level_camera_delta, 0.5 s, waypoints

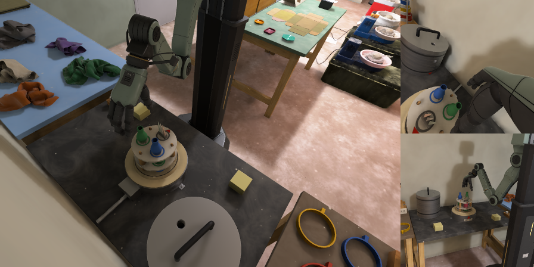R -165 505 461, 0 100 0, -40 0 -92, 115, tips 20 -11 148, 27 122 150, 6 123 151, -16 112 147. Base. Camera 816, 6 78 63, 100 -8 0

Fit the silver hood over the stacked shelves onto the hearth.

R500501500500500500501t500498500i500503499m500503500r500515499 B492500510
